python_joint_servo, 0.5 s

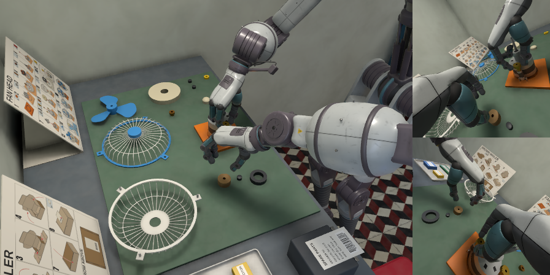R joints 29 30 -36 124 20 -84 29, 558 -75 108, 0 0 -100, 95 31 -1, 11, tips 23 34 154, 24 77 155, 9 54 92. L joints 90 50 -109 111 35 -23 46, 632 72 104, 14 -15 -98, -65 73 -21, 44, tips 21 -26 153, 34 -90 154, 9 -90 154. Torso joints 549. Base. Camera 943 701 844, -28 -68 -68, -92 40 -2
right.servo_j([0.510, 0.527, -0.627, 2.158, 0.343, -1.462, 0.514])
right.gripper.move(0.011)
right.move_thumb(0.023, 0.034, 0.154)
right.move_index(0.024, 0.077, 0.155)
right.move_middle(0.009, 0.054, 0.092)
left.servo_j([1.564, 0.873, -1.909, 1.929, 0.619, -0.399, 0.794])
left.gripper.move(0.044)
left.move_thumb(0.021, -0.026, 0.153)
left.move_index(0.034, -0.090, 0.154)
left.move_middle(0.009, -0.090, 0.154)
torso.move(0.549)
base.move(0.000, 0.000, 0.000)

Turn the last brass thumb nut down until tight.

right.servo_j([0.472, 0.413, -0.620, 2.164, 0.071, -1.650, 0.796])
right.gripper.move(0.000)
right.move_thumb(0.024, 0.062, 0.145)
right.move_index(0.028, 0.052, 0.146)
right.move_middle(0.009, 0.055, 0.086)
left.servo_j([1.564, 0.872, -1.911, 1.927, 0.620, -0.398, 0.794])
